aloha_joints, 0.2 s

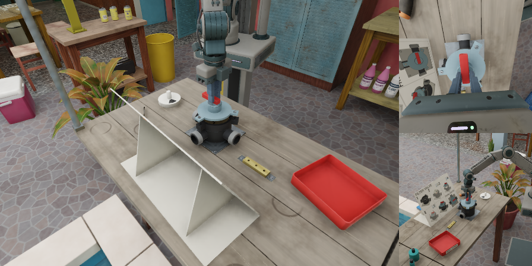R joints -12 47 23 77 -19 60 142, 611 266 159, -1 0 -100, -97 24 1, 18. Torso joints 593. Camera 1201 613 581, -63 -44 -65, -55 83 -3
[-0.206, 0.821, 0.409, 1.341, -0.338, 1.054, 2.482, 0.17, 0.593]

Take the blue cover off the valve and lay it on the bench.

[-0.221, 0.822, 0.407, 1.335, -0.339, 1.056, 2.494, 0.00, 0.593]
